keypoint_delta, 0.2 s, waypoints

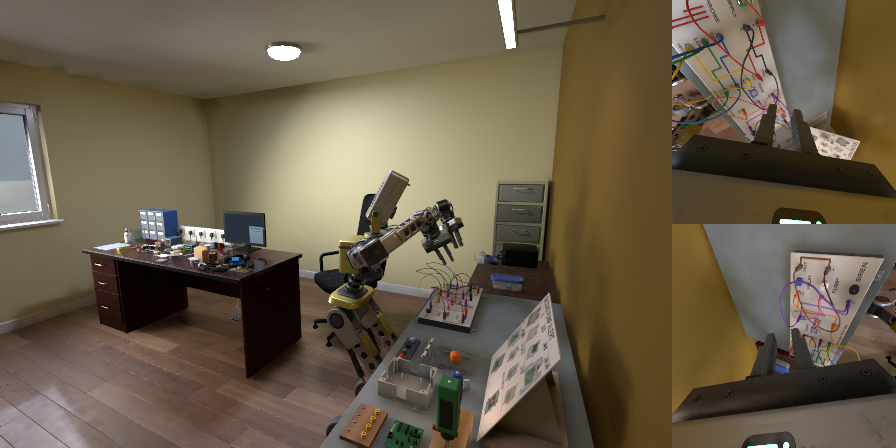R 450 390 1356, 52 85 6, -83 49 25, 22. L 583 390 1610, 25 85 -46, 45 -52 -72, 22. Base. Camera 671, 0 17 99, 100 2 0

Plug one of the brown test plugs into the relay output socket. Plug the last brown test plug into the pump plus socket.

R503501498498501502498500502 L503501498498501502498501502 B497500500
